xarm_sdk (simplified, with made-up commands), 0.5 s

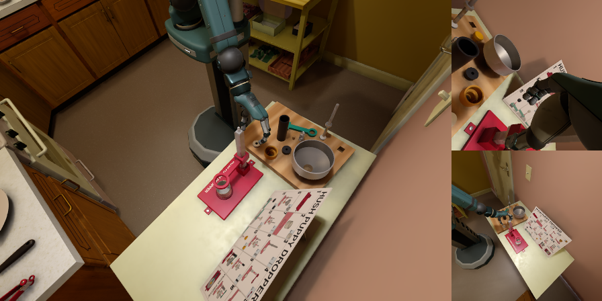R 223 558 183, 31 12 -94, -8 99 10, 68, tips 15 5 124, 24 88 126, 6 88 125. Base. Camera 518 873 788, -26 -46 -85, -76 64 -11
arm.set_servo_cartesian([223.2, 557.7, 183.0, 174.2, 18.4, -177.4])
arm.set_gripper_position(604)
arm.move_thumb(14.6, 5.2, 124.3)
arm.move_index(23.9, 88.5, 125.7)
arm.move_middle(6.1, 88.4, 125.0)
base.move(0.0, 0.0, 0.0)

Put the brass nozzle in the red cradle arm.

arm.set_servo_cartesian([209.3, 553.6, 169.8, 169.6, 3.9, -192.8])
arm.set_gripper_position(609)
arm.move_thumb(14.8, 4.8, 124.3)
arm.move_index(23.8, 88.7, 125.7)
arm.move_middle(6.1, 88.6, 125.0)
base.move(-0.1, 0.0, 0.0)
